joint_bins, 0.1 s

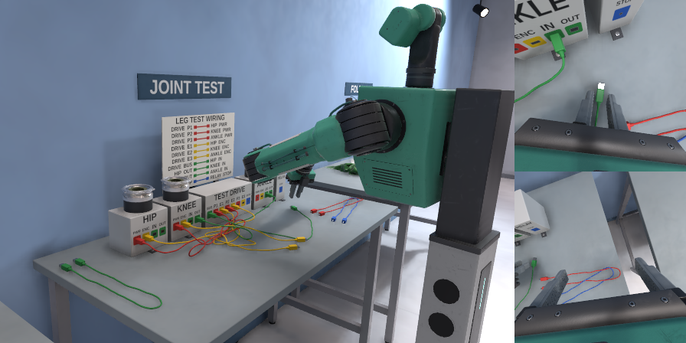R joints 114 83 -107 110 -96 76 -152, 554 -501 293, 38 0 -93, 0 -100 0, 110. L joints 66 -3 -85 77 46 -79 59, 598 -181 68, 35 -13 -93, -37 -93 -1, 22. Torso joints 691. Camera -417 1121 537, 67 -71 -22, -72 -70 4

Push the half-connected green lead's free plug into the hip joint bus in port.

128 128 128 128 128 128 128 255 128 127 128 127 129 128 126 50 128
